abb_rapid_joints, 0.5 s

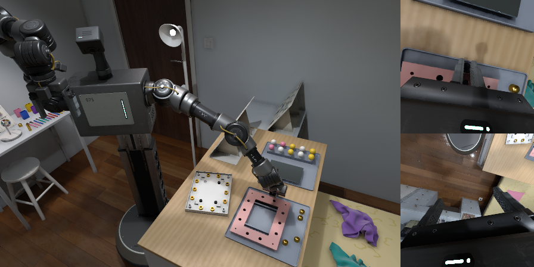R joints 163 4 -121 98 -52 69 -172, 384 -50 671, 0 0 -100, 0 100 0, 110. L joints 56 61 -121 38 -57 14 52, 231 787 42, -43 23 -88, 47 88 0, 15. Torso joints 846. Base. Camera 1132 460 1100, -81 -4 -59, 0 100 -6
T_ROB_R: MoveAbsJ [163.4,4.3,-120.6,98.2,-52.2,69.0,-172.2], vmax, fine, tool0;
T_ROB_R: g_MoveTo 110.0;
T_ROB_L: MoveAbsJ [55.9,60.9,-121.2,38.0,-57.4,13.8,51.7], vmax, fine, tool0;
T_ROB_L: g_MoveTo 14.9;
Set_torso [845.6];
Set_base [0.0,0.0,0.0];

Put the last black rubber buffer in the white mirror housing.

T_ROB_R: MoveAbsJ [163.3,4.2,-120.7,98.0,-52.1,69.1,-172.3], vmax, fine, tool0;
T_ROB_L: MoveAbsJ [67.5,77.9,-112.5,74.2,-71.8,-2.6,71.1], vmax, fine, tool0;
T_ROB_L: g_MoveTo 10.1;
